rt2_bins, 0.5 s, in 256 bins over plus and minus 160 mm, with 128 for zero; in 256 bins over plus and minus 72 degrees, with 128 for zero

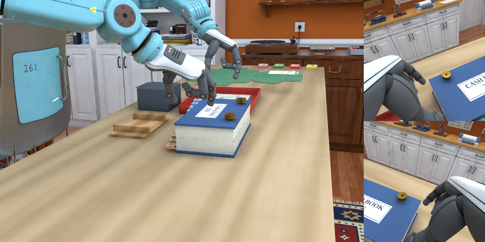R 629 -151 132, 0 49 -87, 100 -1 -1, 43, tips 15 7 124, 15 86 125, 6 44 74. L 629 158 137, -1 -46 -89, -100 -1 1, 42, tips 15 -7 124, 15 -86 125, 6 -44 74. Base. Camera 847 -906 309, -29 92 -27, 95 30 -2

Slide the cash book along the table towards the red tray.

0 71 111 165 128 128 128 143 128 128 128 128 129 128 128 128 128 71 145 166 128 128 128 144 128 128 128 128 128 128 128 128 128 128 128 128
